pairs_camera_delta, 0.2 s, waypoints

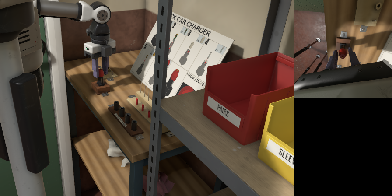R -174 -96 1207, -5 87 48, 68 -32 66, 33. Base. Camera 1447, 5 -87 -49

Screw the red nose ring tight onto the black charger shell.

position x=+0 y=+0 z=+0 grip=-15
